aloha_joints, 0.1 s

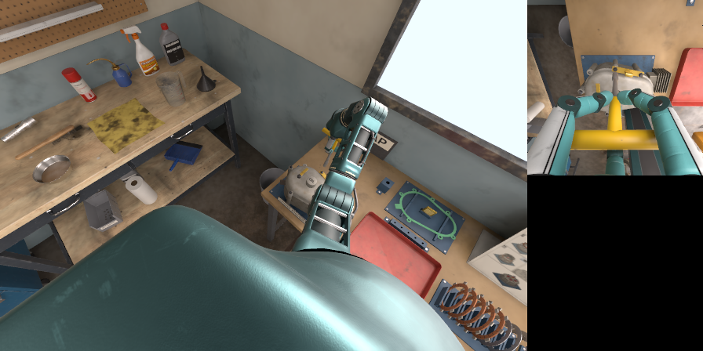R joints -19 43 72 26 -83 143, 600 227 280, 0 1 -100, -49 -87 -1, 8, tips 0 -12 151, 10 6 151, -10 6 151. Torso joints 841. Base. Camera 77 49 900, 36 37 -86, 72 -69 0
[-0.326, 0.756, 1.255, 0.449, -1.457, 2.492, 0.05, 0.000, -0.012, 0.151, 0.010, 0.006, 0.151, -0.010, 0.006, 0.151, 0.841, 0.000, 0.000, 0.000]

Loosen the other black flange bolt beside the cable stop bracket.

[-0.329, 0.736, 1.233, 0.440, -1.410, 2.491, 0.16, 0.000, 0.013, 0.135, -0.020, -0.012, 0.124, 0.022, -0.012, 0.124, 0.841, 0.000, 0.000, 0.000]
